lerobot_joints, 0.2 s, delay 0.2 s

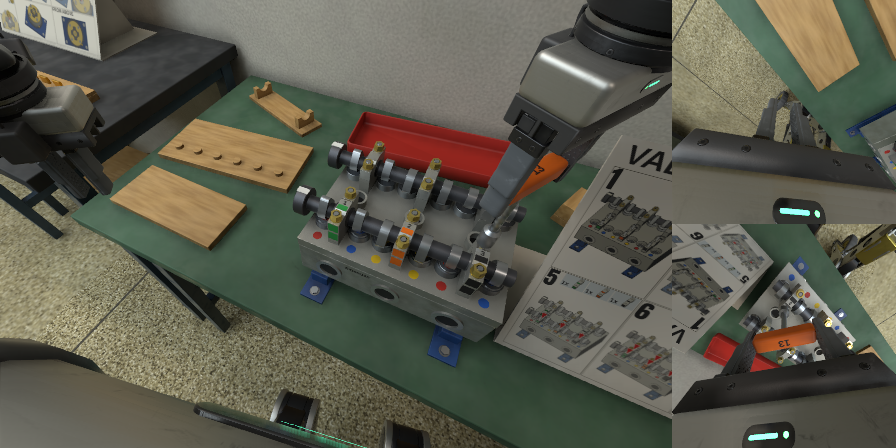R joints 130 34 -111 117 -59 79 28, 348 -105 259, 0 0 -100, -71 70 0, 76. L joints 81 96 -75 125 -86 94 -126, 300 400 172, 0 0 -100, 43 -90 0, 20. Torso joints 377. Base. Head 14 53. Camera 112 18 461, 58 15 -80, 25 -97 0
{"right_j1.pos": 130.4, "right_j2.pos": 34.1, "right_j3.pos": -111.2, "right_j4.pos": 117.1, "right_j5.pos": -59.1, "right_j6.pos": 79.0, "right_j7.pos": 28.4, "right_grip.pos": 69, "left_j1.pos": 80.8, "left_j2.pos": 96.3, "left_j3.pos": -74.9, "left_j4.pos": 124.6, "left_j5.pos": -85.9, "left_j6.pos": 94.2, "left_j7.pos": -125.9, "left_grip.pos": 18, "t1.pos": 376.9, "forward.pos": 0.0, "left.pos": 0.0, "turn_left.pos": 0.0, "pan.pos": 14.5, "tilt.pos": 53.4}

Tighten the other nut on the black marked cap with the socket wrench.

{"right_j1.pos": 133.8, "right_j2.pos": 32.9, "right_j3.pos": -115.0, "right_j4.pos": 117.0, "right_j5.pos": -56.8, "right_j6.pos": 76.5, "right_j7.pos": 46.8, "right_grip.pos": 60, "left_j1.pos": 80.9, "left_j2.pos": 96.3, "left_j3.pos": -74.9, "left_j4.pos": 124.6, "left_j5.pos": -85.8, "left_j6.pos": 94.2, "left_j7.pos": -125.9, "left_grip.pos": 18, "t1.pos": 376.4, "forward.pos": 0.0, "left.pos": 0.0, "turn_left.pos": 0.0, "pan.pos": 14.4, "tilt.pos": 53.3}
